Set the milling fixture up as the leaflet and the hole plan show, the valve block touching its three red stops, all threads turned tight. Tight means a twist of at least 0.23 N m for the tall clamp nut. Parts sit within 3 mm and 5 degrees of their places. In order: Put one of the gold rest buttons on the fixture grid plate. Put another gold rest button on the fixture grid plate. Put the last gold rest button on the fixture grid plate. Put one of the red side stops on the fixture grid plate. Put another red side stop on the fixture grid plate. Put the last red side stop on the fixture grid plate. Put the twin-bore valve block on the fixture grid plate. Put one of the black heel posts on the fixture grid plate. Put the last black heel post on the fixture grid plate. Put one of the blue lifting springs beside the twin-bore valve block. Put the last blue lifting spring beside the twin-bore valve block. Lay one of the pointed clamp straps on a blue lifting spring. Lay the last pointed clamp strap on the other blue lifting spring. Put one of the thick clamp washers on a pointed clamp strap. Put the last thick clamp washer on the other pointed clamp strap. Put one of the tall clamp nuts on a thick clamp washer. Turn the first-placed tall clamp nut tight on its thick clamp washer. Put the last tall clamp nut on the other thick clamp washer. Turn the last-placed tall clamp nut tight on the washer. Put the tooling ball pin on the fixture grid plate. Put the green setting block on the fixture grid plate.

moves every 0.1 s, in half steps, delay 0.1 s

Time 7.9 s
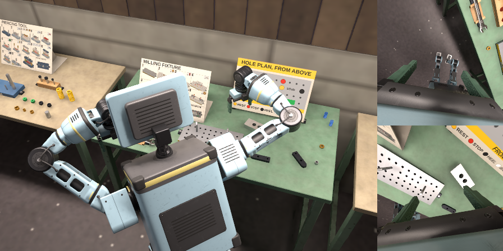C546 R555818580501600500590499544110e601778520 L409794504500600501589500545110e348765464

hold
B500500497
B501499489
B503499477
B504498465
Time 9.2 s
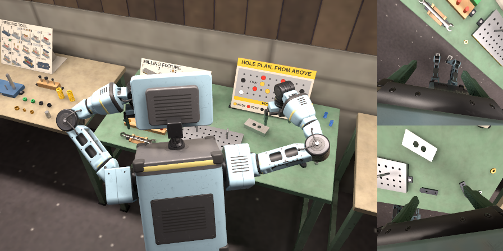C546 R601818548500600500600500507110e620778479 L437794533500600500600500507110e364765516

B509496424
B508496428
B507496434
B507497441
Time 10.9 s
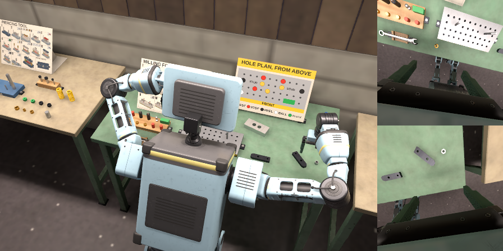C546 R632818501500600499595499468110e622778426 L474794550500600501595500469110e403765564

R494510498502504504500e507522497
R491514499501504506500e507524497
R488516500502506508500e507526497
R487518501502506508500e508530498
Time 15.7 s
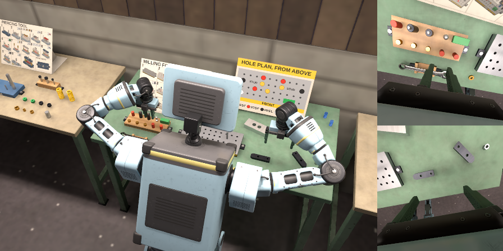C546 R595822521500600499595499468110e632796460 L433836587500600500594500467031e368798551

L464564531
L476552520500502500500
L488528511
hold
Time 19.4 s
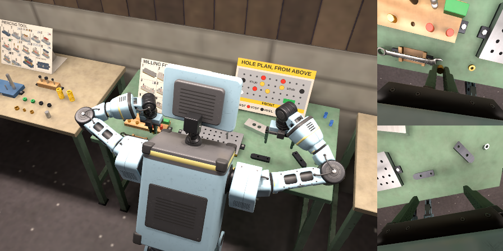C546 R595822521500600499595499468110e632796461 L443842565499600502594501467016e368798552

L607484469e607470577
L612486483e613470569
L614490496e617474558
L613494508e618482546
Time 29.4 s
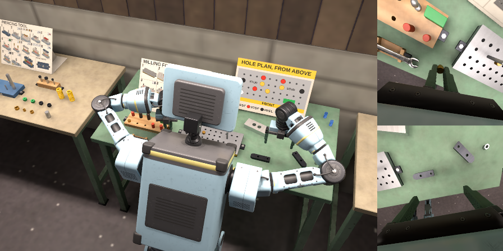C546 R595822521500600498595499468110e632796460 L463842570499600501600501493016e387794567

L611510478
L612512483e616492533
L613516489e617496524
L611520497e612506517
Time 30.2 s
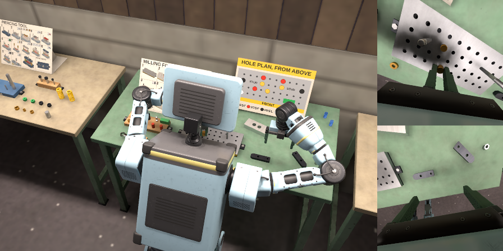C546 R595822521500600498595499468110e632796460 L508849565499600501600501493016e434794579

hold
hold
hold
L499500502
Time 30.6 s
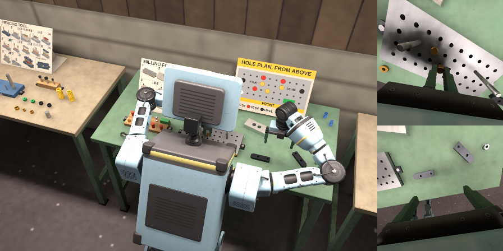C546 R595822521500600499595499468110e632796460 L512851567500600501600500493016e437796579

hold
hold
L499500502
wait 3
L499504497
L499510497
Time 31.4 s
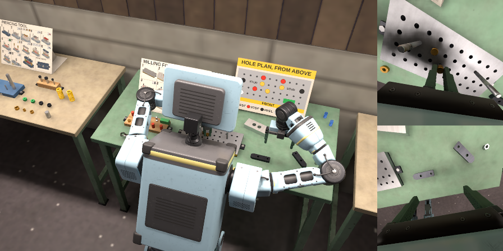C546 R595822521500600499595499468110e632796460 L512852567500600501600500493016e437796579

L499514497
L501516498
L501516498
L500516500
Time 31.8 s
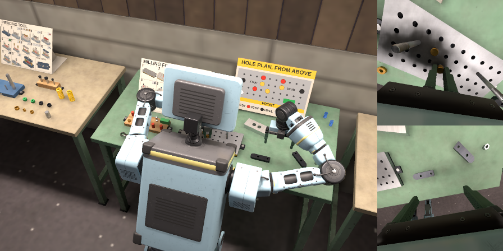C546 R595822521500600499595499468110e632796460 L512855567500600501600500493016e437797579

L500514500
L500512500
hold
hold
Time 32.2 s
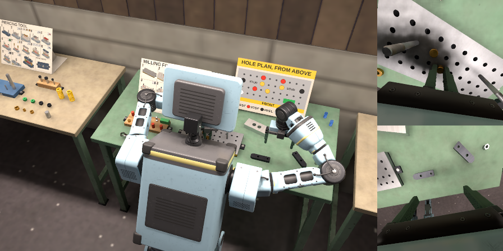C546 R595822521500600499595499468110e632796460 L512857567500600501600500493016e437799579

L500500500
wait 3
L500500500500500500512
hold
hold
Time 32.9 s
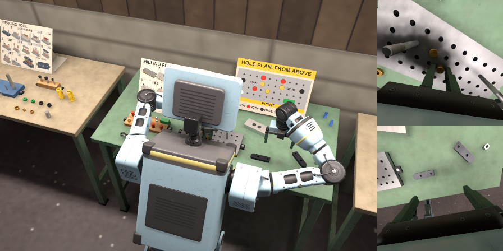C546 R595822521500600499595499468110e632796460 L512857567500600501600500493028e437799579

hold
L498494499
L493478496
L478466493
L454468490
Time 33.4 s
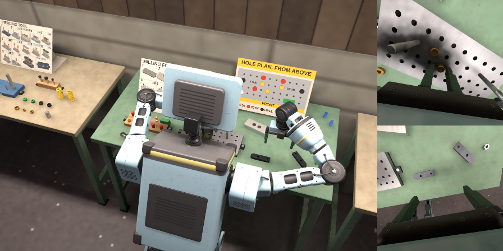C546 R595822521500600499595499468110e632796460 L511855566500600501600500493028e436798579

L428474490
L405478497
L396482503
L390486509e387496481
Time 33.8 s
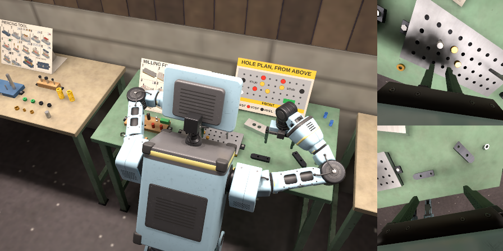C546 R595822521500600499595499468110e632796460 L497849565500600501600500493028e422795579

L392490514e384498469
L391490519e387504462
L393492523e394508454
L393492527e395510445
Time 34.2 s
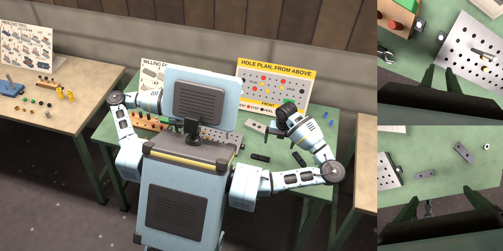C546 R595822521500600499595499468110e632796460 L474847567500600501600500493028e397795572

L394496530e399514439
L394498533e411514434
L397498536e420514433
L397498539e431514433
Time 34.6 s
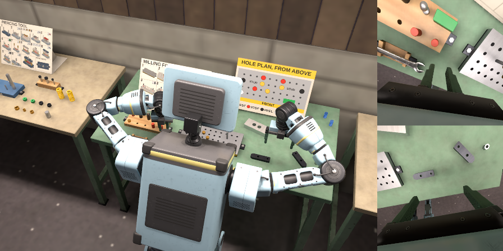C546 R595822521500600499595499468110e632796460 L451845573500600501600500493028e376798559

L401500541
L400502546
L401504551
L405504553
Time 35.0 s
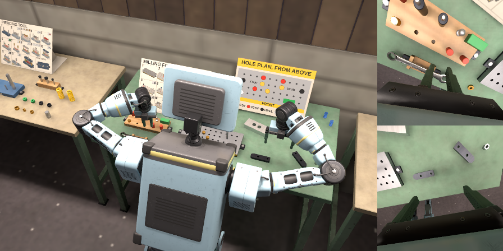C546 R595822521500600499595499468110e632796460 L429845582500600501600500493028e362801545

L407506557
L414512561
L427518560
L447522554
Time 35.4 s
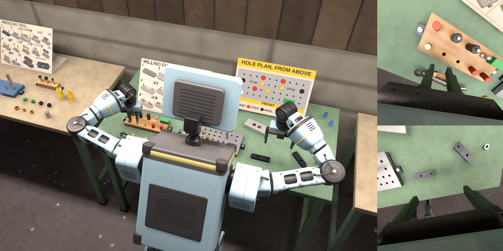C546 R595822521500600499595499468110e632796460 L409847594500600500600500493028e358804538

L469520542
L489512521
hold
hold
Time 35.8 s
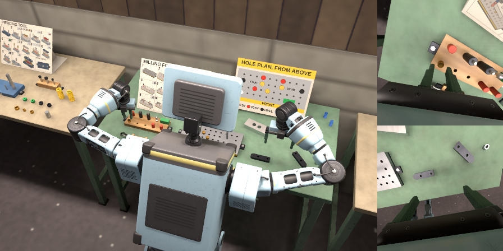C546 R595822521500600499595499468110e632796460 L401851602500600500600500493028e358804539

L500500500
L500506500
L500518500
L503526499
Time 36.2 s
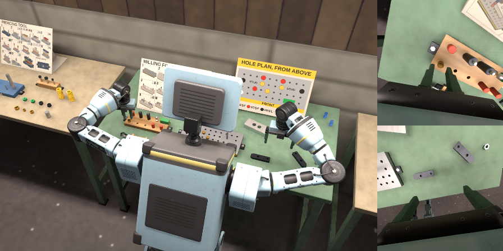C546 R595822521500600499595499468110e632796460 L401851602500600501600500493028e358804539

L503526499
L500520500
L500514500
L500510500
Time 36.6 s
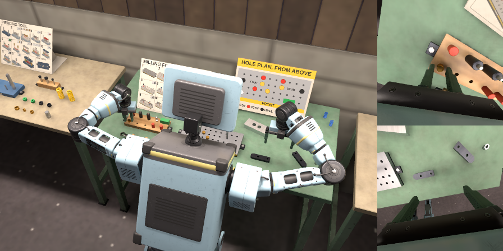C546 R595822521500600499595499468110e632796460 L401856602500600500600500493028e358805539

hold
hold
L500500500500500500472
hold
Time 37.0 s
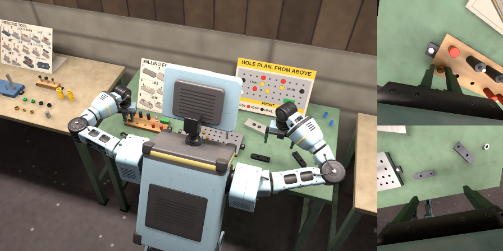C546 R595822521500600499595499468110e632796460 L401858602500600501600500493028e358805539

hold
hold
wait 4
L501500498
hold
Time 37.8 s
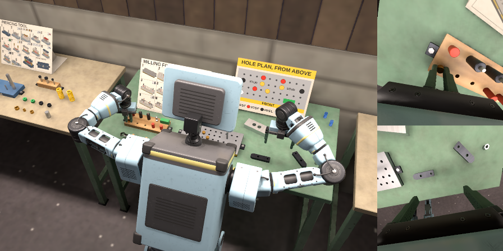C546 R595822521500600499595499468110e632796460 L401858602500600501600500493016e358805539

hold
L501476498
L503454495
L513450482
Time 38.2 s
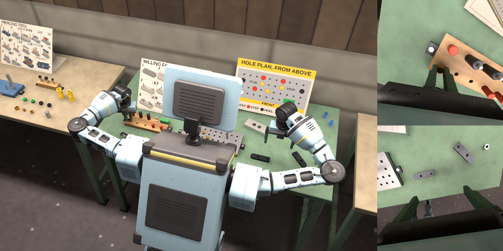C546 R595822521500600499595499468110e632796460 L401854602500600501600500493016e358805539

L529458469
L554462456
Re498500499 L575466448e509484515
L589472445
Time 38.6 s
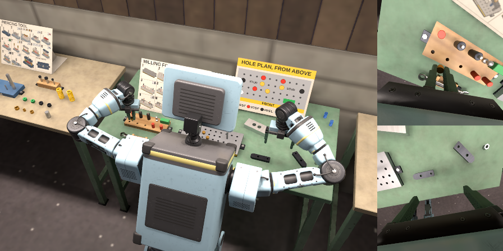C546 R595822521500600499595499468110e632796460 L410845594500600501600500493016e358804539

L594478448
L597484452
L599486456
Re500502500 L601490460498500499500e551478558
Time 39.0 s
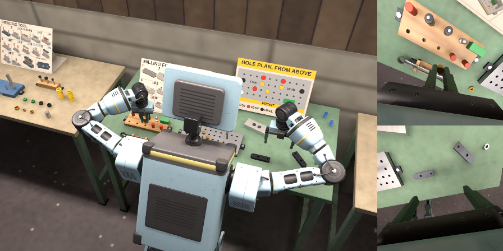C546 R595822521500600499595499468110e632796460 L430841584499600501600501493016e363801546

L602492463e560478562
L602494465e568480562
L604498466e577478561
L605498469e586480559
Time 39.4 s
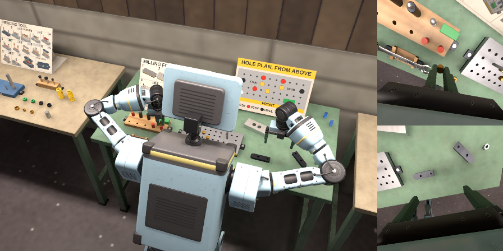C546 R595822521500600498595499468110e632796460 L452839576499600501600501493016e376796559

L605496472e593480554
L606500475e599482549
L605502476e604486542
L605506479e606488534
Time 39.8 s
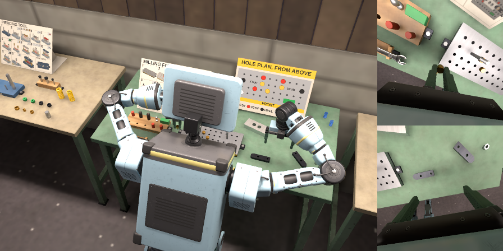C546 R595822521500600499595499468110e632796460 L475839570499600500600501493016e396792571

L606508482
L608510486
L609512488
L607516492
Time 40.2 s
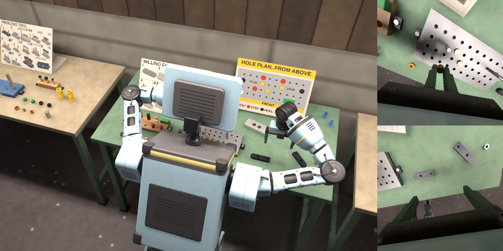C546 R595822521500600498595499468110e632796460 L498841567499600500600501493016e420790578

L604518497e601504498
L600524502e598506491
L592532508e585514490
L570538513
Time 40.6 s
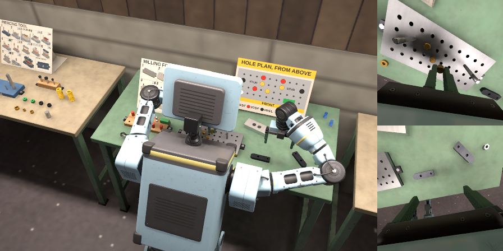C546 R595822521500600498595499468110e632795460 L520846567499600500600501493016e443791578

L544534516
L520524510
hold
hold
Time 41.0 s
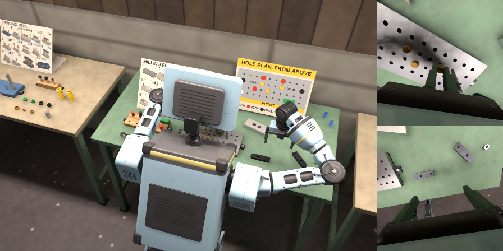C546 R595822521500600499595499468110e632796460 L529851569500600500600500493016e453796576

hold
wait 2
L500504500
L500510500
L500514500
